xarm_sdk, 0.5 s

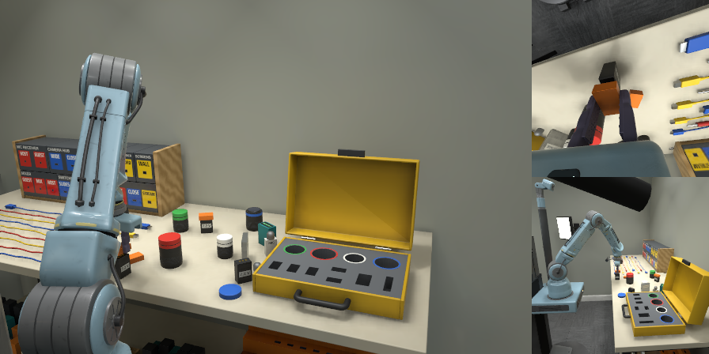R 459 279 81, 1 0 -100, 5 100 0, 28. Base. Camera -336 -465 544, 89 37 -27, 38 -93 -2
arm.set_servo_cartesian([459.2, 279.4, 80.8, 179.9, 0.3, 177.0])
arm.set_gripper_position(330)
base.move(0.0, 0.0, 0.0)

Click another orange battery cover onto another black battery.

arm.set_servo_cartesian([454.4, 279.5, 70.7, 179.9, 0.6, 177.7])
arm.set_gripper_position(5)
base.move(-0.1, 0.0, 0.0)
